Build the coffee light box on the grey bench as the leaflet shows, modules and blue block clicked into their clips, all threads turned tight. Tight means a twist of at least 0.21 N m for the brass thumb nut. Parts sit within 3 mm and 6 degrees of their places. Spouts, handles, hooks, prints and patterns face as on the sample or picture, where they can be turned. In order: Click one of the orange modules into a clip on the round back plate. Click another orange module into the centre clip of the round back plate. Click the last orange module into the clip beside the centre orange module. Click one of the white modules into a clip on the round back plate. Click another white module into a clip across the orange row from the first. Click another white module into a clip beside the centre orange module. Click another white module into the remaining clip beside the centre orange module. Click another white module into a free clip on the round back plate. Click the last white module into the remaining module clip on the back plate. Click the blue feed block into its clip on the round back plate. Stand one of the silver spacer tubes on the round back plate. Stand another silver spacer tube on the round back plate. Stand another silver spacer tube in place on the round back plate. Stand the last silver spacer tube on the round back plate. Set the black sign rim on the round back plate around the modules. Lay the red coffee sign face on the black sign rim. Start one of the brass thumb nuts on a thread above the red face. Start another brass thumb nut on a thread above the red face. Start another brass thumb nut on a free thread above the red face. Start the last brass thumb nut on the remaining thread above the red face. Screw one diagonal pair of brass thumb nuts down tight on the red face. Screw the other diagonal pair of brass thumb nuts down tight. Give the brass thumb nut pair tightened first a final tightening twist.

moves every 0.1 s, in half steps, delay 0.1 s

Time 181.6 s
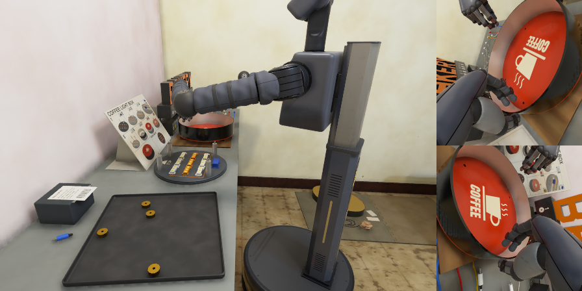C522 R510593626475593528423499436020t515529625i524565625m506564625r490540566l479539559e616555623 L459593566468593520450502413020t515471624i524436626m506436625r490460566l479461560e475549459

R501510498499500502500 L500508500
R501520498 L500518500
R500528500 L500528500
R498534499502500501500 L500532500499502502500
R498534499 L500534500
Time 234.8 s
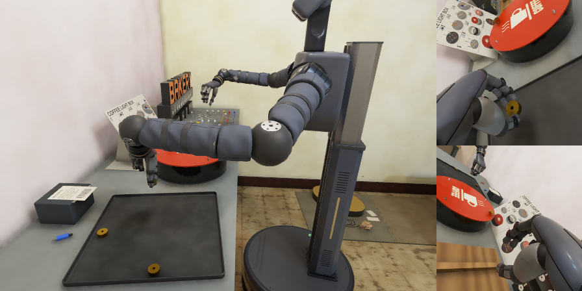C522 R487576596476590464449457426035t515522625i524571626m506572625r490540566l479539560e586551626 L452596415499600501520501402020t515472624i524436625m506438625r490459558l479460553e529550368

L548494607503494500500t501490497l500499499
L547500609502492501500
L547500609500492500500t501489497i499505499m500505498r499499499l500499499
L548500610501492498500
L547500609501492498500e470526528
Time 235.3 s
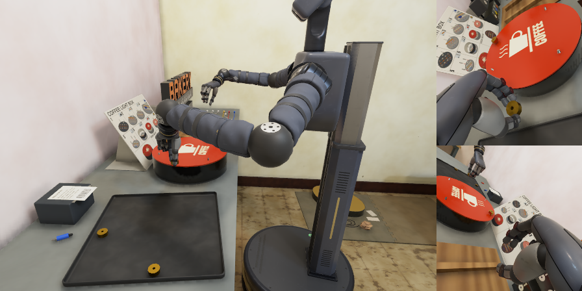C522 R487576596476590464449457426035t515522625i524571626m506572625r490540566l479539560e586551626 L465594445499600501527501404020t515472624i524436625m506438625r490458556l478459551e528552369

L547500609500492500500
L548498607500492500500
L549498608503492500500
L547500609503492500500
L547500609500492500500
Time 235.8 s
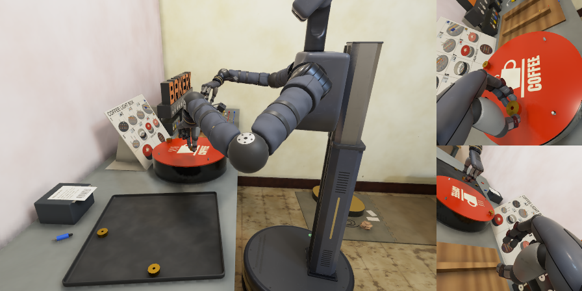C522 R487576596476590464449457426035t515522625i524571626m506572625r490540566l479539560e586551626 L478594475499600501534501406020t515472624i523436625m506438625r490458556l478459551e518562381

L548498607500492500500
L548500607500492500500
L546502603500492500500
L538506587500494500500
L529514566500496500500
